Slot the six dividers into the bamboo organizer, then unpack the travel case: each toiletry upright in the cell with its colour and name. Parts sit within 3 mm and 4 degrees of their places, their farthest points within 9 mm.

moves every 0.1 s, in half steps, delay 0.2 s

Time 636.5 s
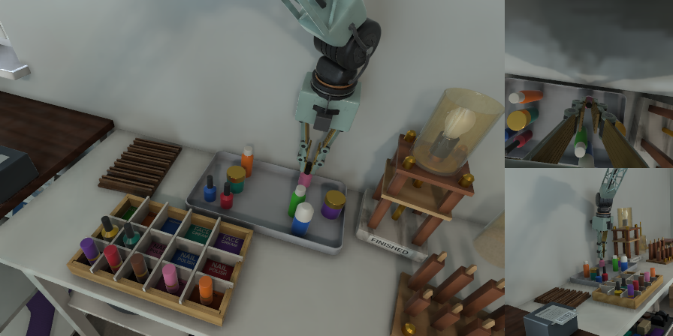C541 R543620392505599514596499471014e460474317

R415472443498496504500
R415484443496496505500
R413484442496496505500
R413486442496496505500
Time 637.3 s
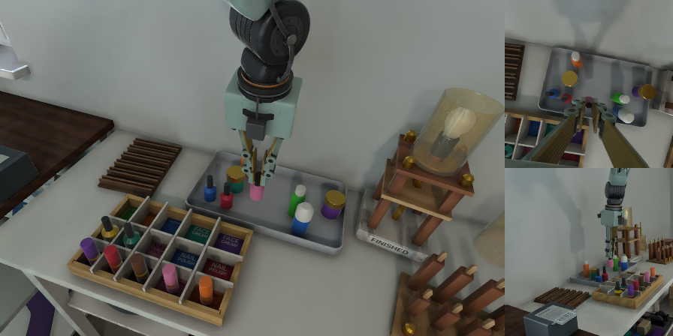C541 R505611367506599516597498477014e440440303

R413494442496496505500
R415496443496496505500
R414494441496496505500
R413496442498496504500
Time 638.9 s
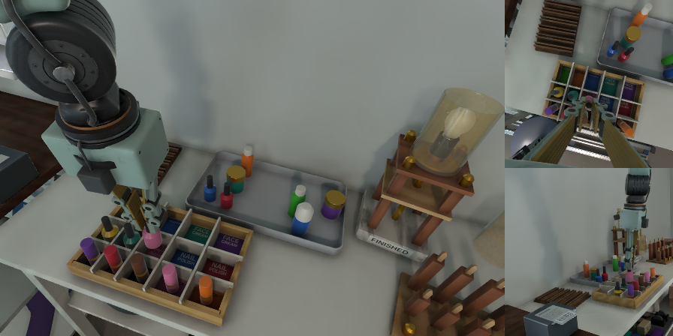C541 R457612334503599514599500483014e420419291

R500512500
R499526503
R501538502
R500544500
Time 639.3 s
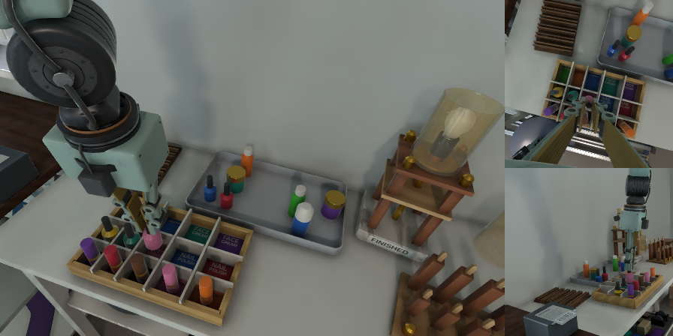C541 R457614335503599514599500483014e422421293

R500538500500498500500
R500526500
R500514500
R500508500500502500510
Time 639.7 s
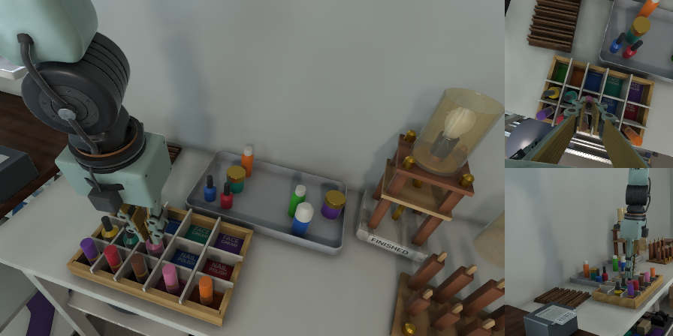C541 R457623335502599514599500484014e427427298

R500504500500502500508
R500502500500500500500
hold
hold
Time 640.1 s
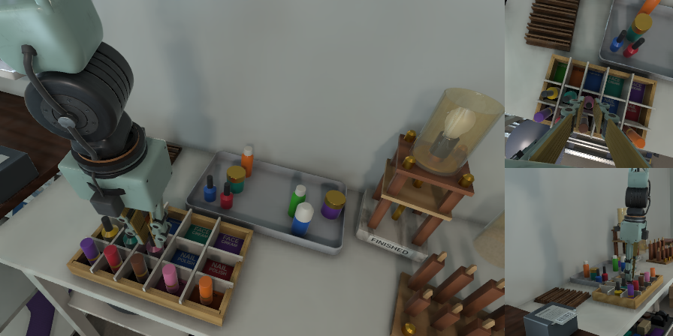C541 R457624335502599514599500484023e428428298

hold
R501478502
R502456503
R504438509
R510434520498502501500
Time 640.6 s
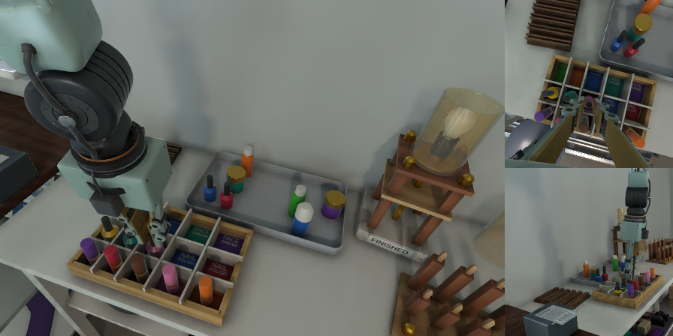C541 R457621335502599514599500484023e425424296

R518442536497504502504
R533462562494506502500
R544486586492506503500
R547502591491506501500
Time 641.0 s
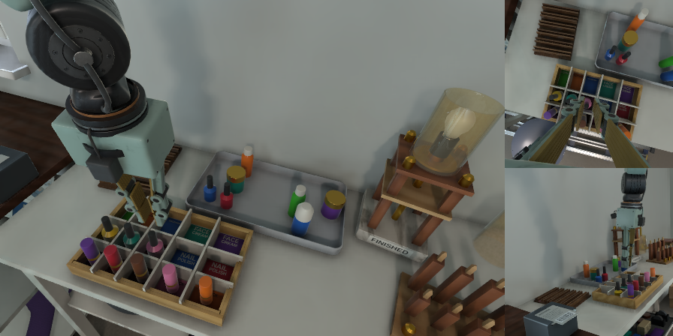C541 R460608341502599513598500482026e418419294

R547510591493506500500
R545512592496508500500
R547514591496508500500
R547518591496508500500
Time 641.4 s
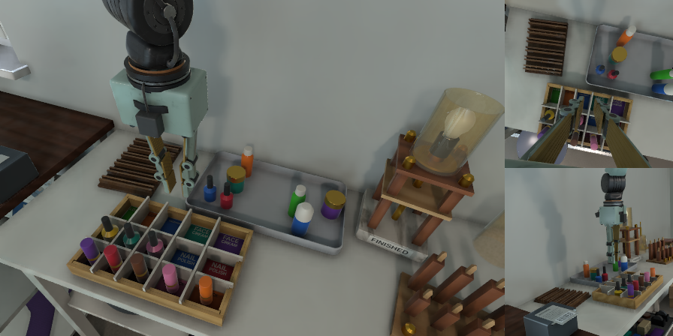C541 R469607358501600506597500478027e421426303

R538522578497506499500
R526526555499504498500
R513522532
R506516513
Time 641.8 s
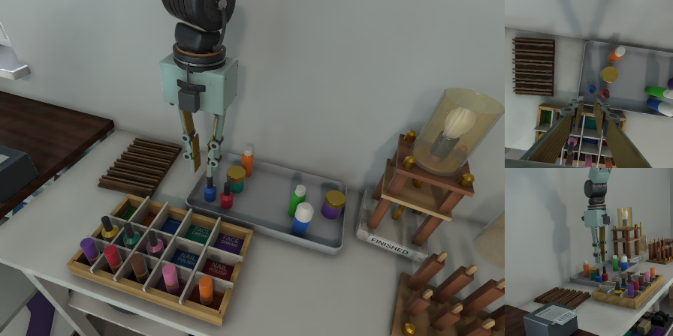C541 R479611378499600499596501472027e428441318

hold
hold
R500500500
hold
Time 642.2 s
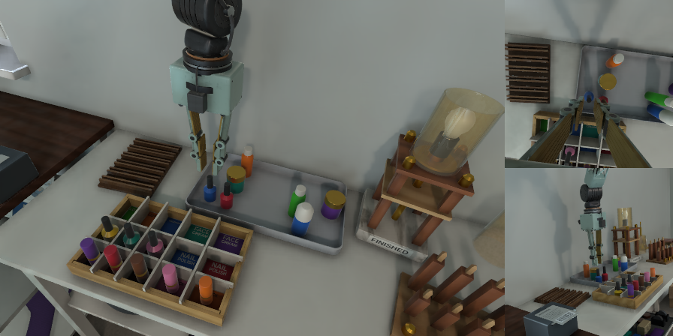C541 R481614380500600500596500471027e428443319

hold
R500520500
R501540502
R501550502
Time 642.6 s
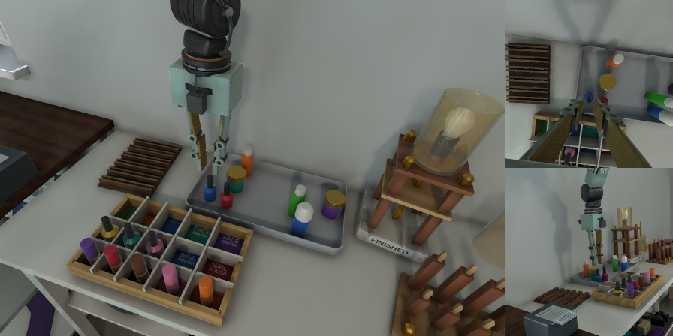C541 R481614380500600500596500471027e429443320

R500542500
R500532500
R500518500
R499506498
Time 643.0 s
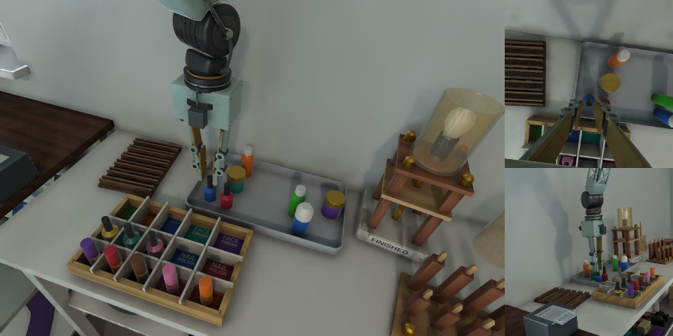C541 R481624380500600500596500471027e432449323

hold
hold
R500500500500500500481
hold
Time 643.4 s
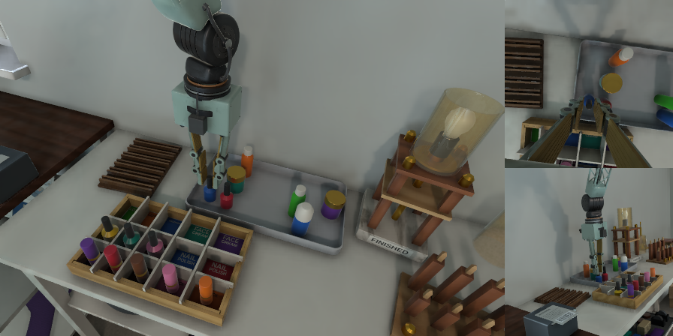C541 R481626380500600500596500471027e432449323

hold
hold
hold
hold
hold
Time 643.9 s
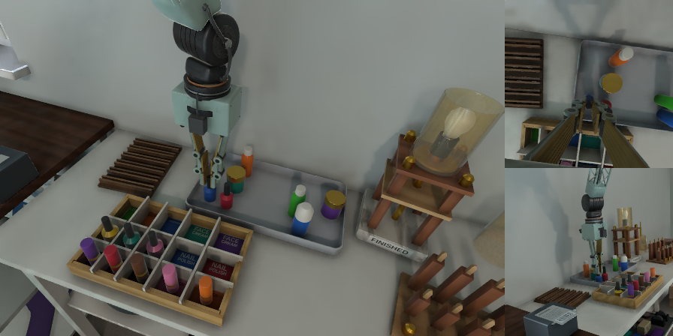C541 R481626380500600500596500471014e432449323

hold
R500476496
R497452488
R494434461
R490436433
R486446412
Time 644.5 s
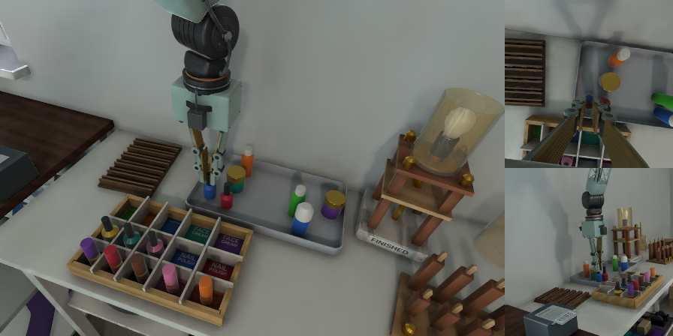C541 R480619378501600501596500471014e429442318

R484466401
R484482394
R483490392
R481496390
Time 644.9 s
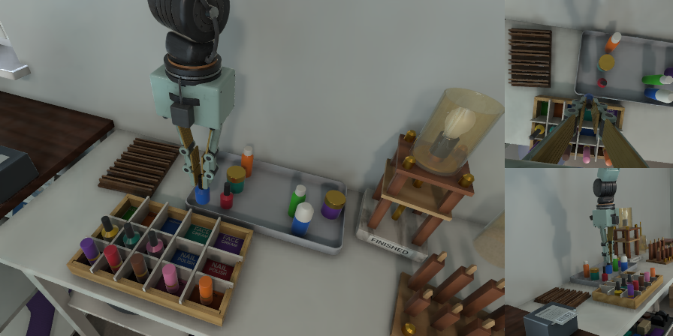C541 R477609358501600502596500471014e426430304

R485500396
R487508418
R490516444
R497516473
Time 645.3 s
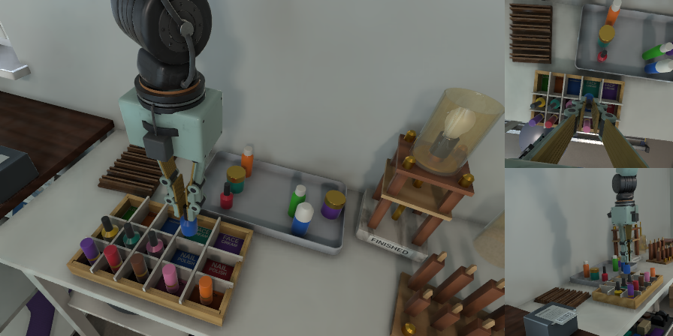C541 R474608336501600502596500471014e426423292

R499508491
R500504500
hold
hold
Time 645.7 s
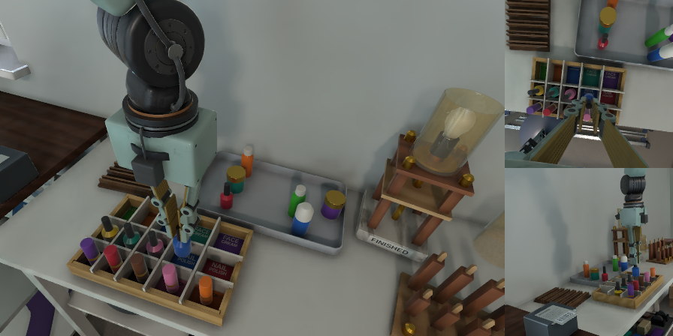C541 R473611330500600501596500471014e427424292

R500514500
R501530502
R501544502
R500546500
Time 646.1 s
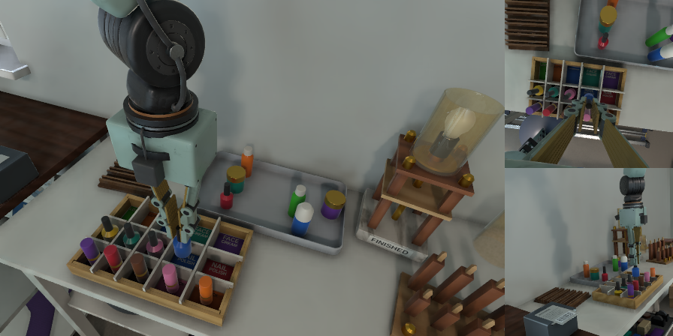C541 R473613330500600500596500471014e429426294

R500540500
R500528500
R499516498
R500510500500500500510
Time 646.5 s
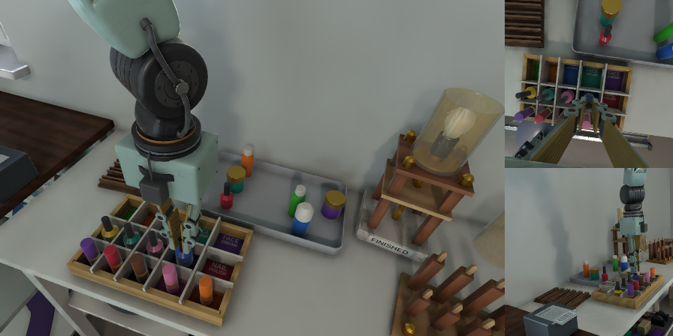C541 R473622331500600500596500471014e433431297

R500502500500500500508
hold
hold
hold
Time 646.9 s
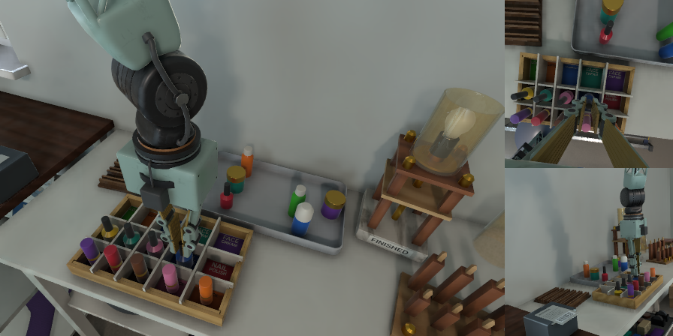C541 R473624330500600500596500471022e435432298

R500500500
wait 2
R500476500
R502452506
R510434527
R523436554500500500504
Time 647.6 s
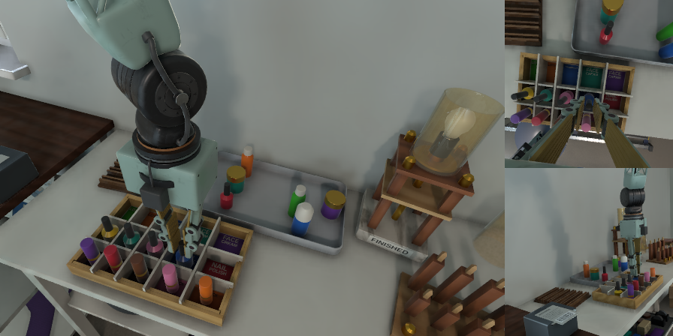C541 R473620331500600500596500471023e432429296

R534456578
R542484594
R545504602
R545506602
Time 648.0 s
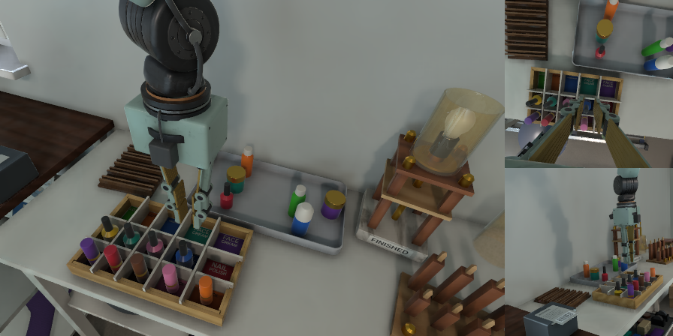C541 R478609343500600500596500471027e428429300

R543508603
R543512599
R531518578
R522524552
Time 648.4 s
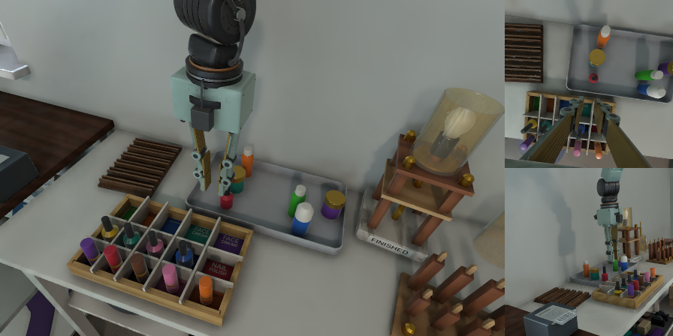C541 R488610365499600499596500471027e433440311

R512520526
R505512511
hold
hold
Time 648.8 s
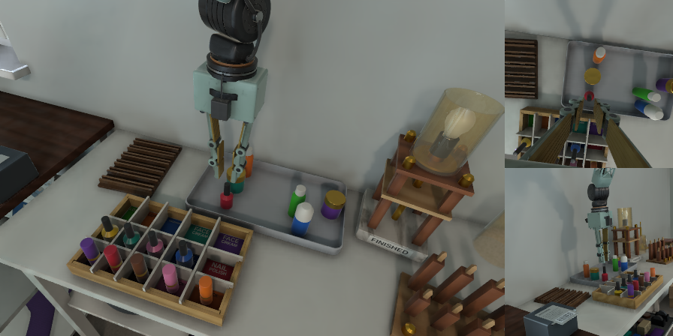C541 R492614375500600499596500471027e435445316

hold
hold
R502520499
R502540499
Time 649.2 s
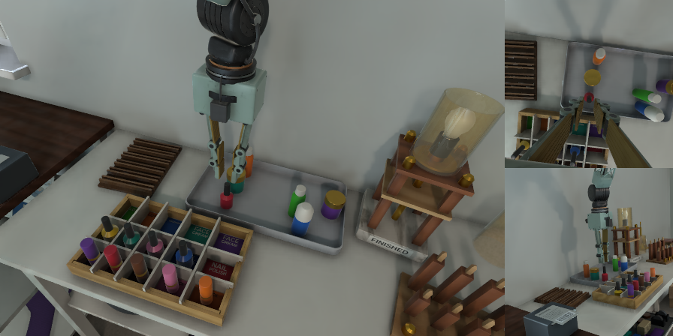C541 R492614375500600500596500471027e435445316

R500550500
R500542500
R500528500500500500500
R500518500
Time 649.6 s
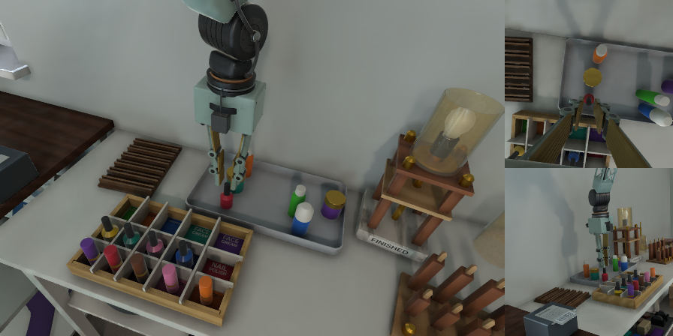C541 R492622375500600500596500471027e438450319

R500508500
hold
hold
R500498500500500500481
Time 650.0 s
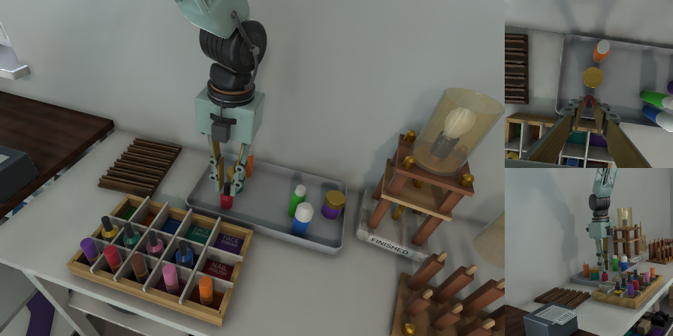C541 R492626375500600500596500471027e439452320

hold
hold
hold
hold
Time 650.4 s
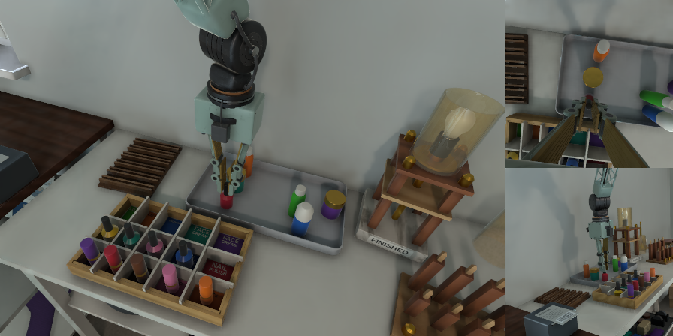C541 R492626375500600500596500471015e439451320

hold
R501476497
R500450493
R498430468
R499432439
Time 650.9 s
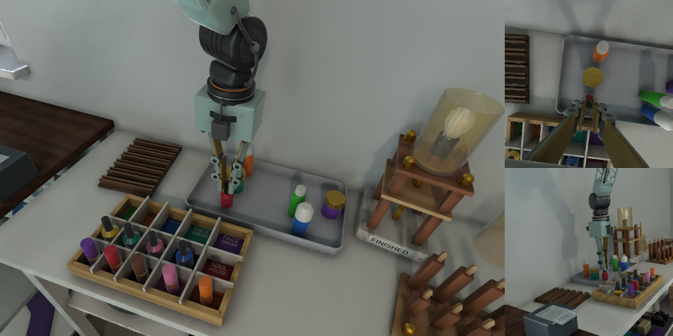C541 R492620374500600500596500471014e437448317

R497448411
R496470398
R496488391
R496492388
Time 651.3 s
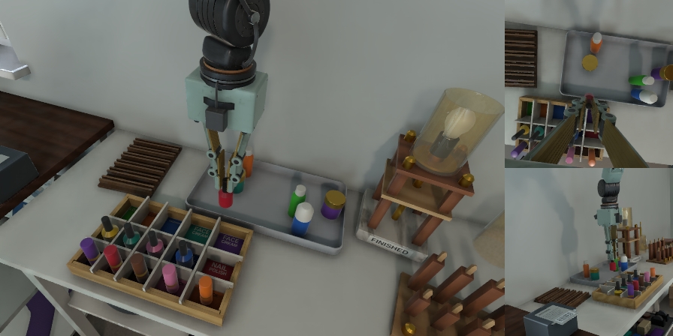C541 R491609357501600502596500471014e434435304

R496496388
R495500393
R496508417
R499516443
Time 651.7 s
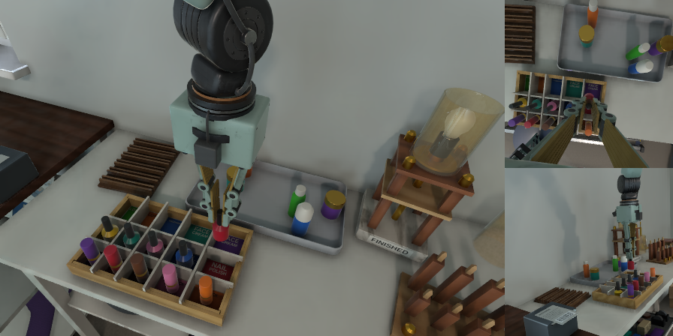C541 R491608333500600502596500471014e435428290

R499516472
R499510491
R500506500
hold
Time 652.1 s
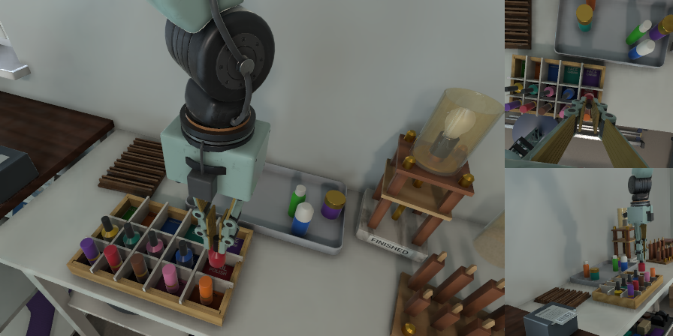C541 R490611325500600501596501471014e437428287

hold
hold
R500514500
R498530501
R500542500
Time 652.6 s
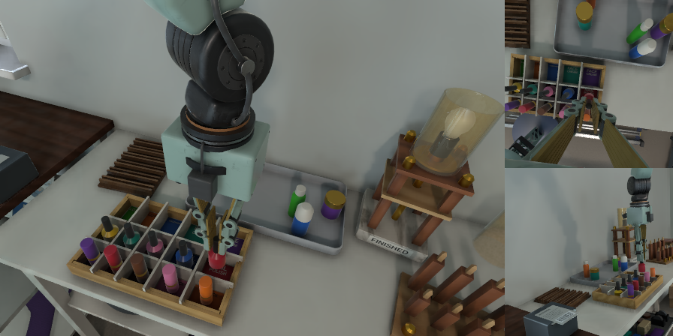C541 R490611325500600500596500471014e437429288

R500544500
R500540500
R500528500502502499500
R499514498
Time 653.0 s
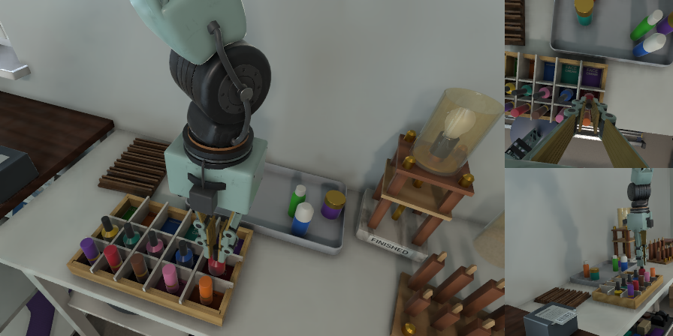C541 R490621325499600500596501471014e442434292

R500510500500500500510
R500504500500498500508
hold
R500500500500500500500
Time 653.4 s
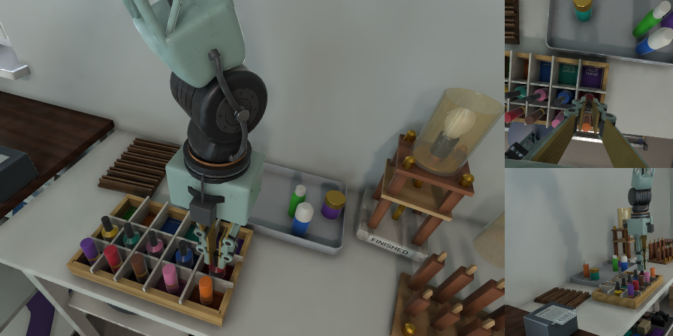C541 R490624325500600500596500471015e444436292

hold
hold
hold
hold
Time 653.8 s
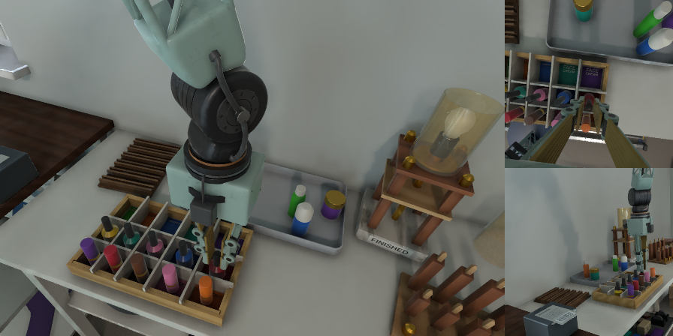C541 R490624325500600500596500471023e444436292

R499480498
R501454502
R513428508
R529422519500502500500
R552442533499504503500
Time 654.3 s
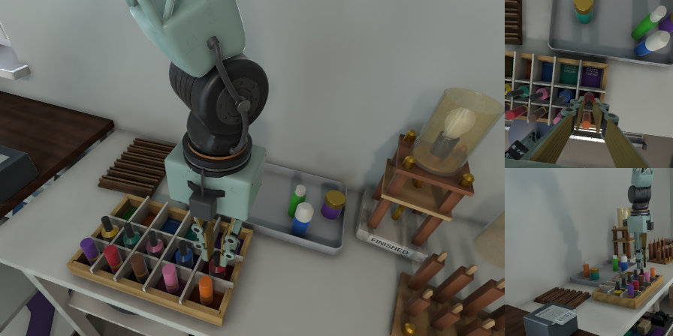C541 R491617326500600501596500471023e439430289

R572468549499504503540
R586494559498504501500
R586502559499504498500
R589510559501504497500
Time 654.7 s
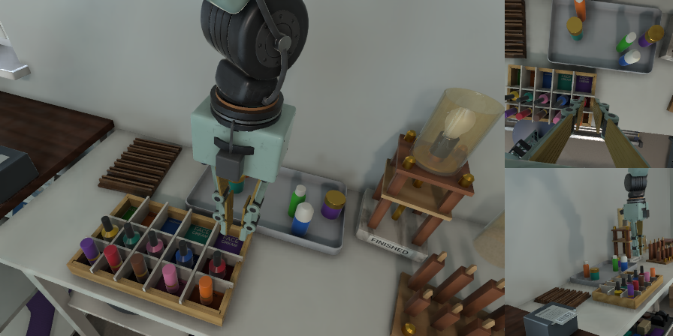C541 R503606334499600500595501469027e442433291

R589510559502506496500
R589510559502506496500
R589510559502504496500
R589512559502504496500
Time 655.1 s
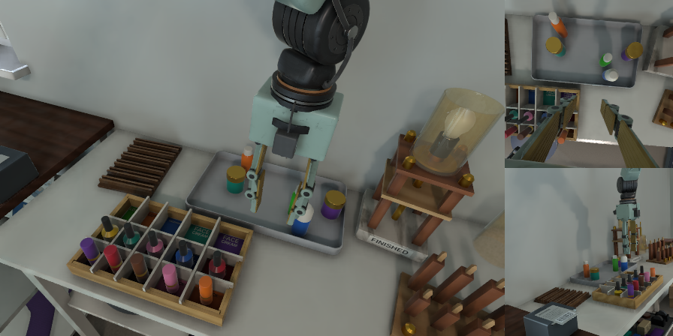C541 R522607346498600499594501465063e452446298

R587512560504506495500
R587516560
R587518558502504496500
R587524558502506496500
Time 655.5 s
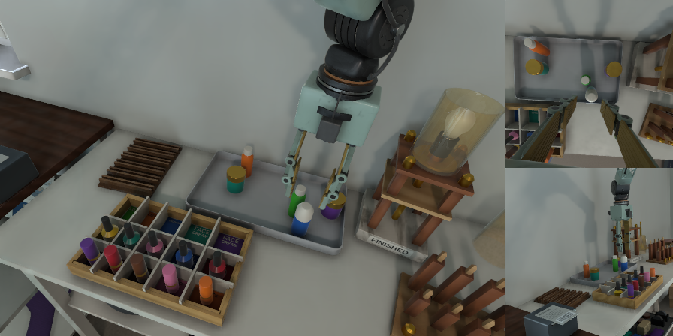C541 R541609359498600499592501462063e462463304

R581530555
R560534542504502495500
R538536525504502495500
R518526512
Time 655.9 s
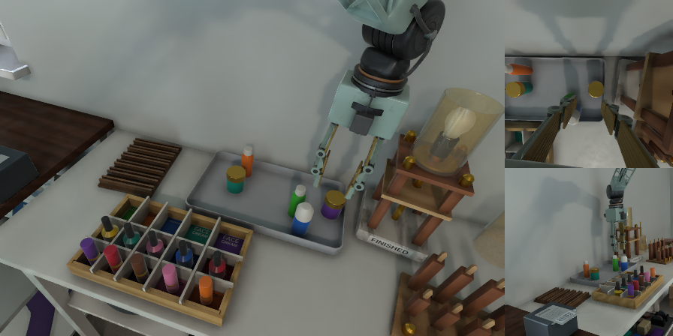C541 R558613370498600499591502459063e471484311

R506514506
R501504502
hold
hold
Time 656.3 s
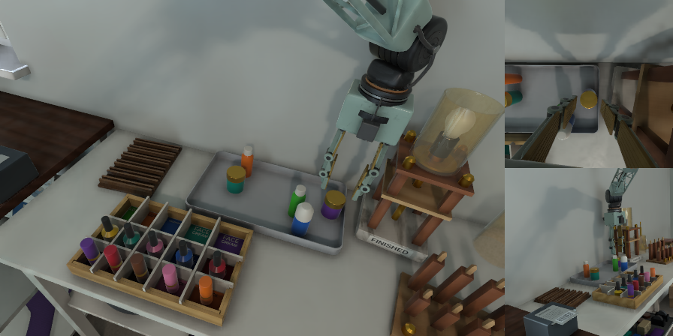C541 R561618373499600500591501459063e473487311

hold
R499516503
R499532503
R501540502
